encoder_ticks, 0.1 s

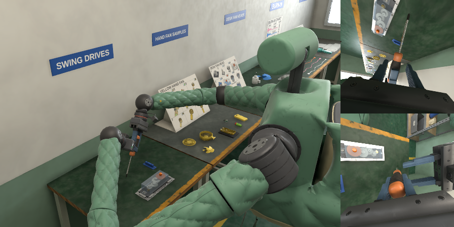R joints 63 44 -67 109 -84 68 -126, 722 -52 231, -7 61 -79, -3 79 62, 29. L joints 51 36 -54 112 82 -67 -25, 721 -9 233, 6 -71 -70, 100 9 0, 48. Torso joints 737. Base. Camera 14 1001 1022, 39 -80 -45, -90 -44 0
2768,2544,1281,3286,1090,2825,613,29,2627,2462,1432,3319,2978,1281,1765,48,737,0,0,2048

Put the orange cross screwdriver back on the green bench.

2768,2544,1282,3287,1091,2825,613,0,2621,2443,1420,3307,2956,1290,1768,48,737,0,0,2048
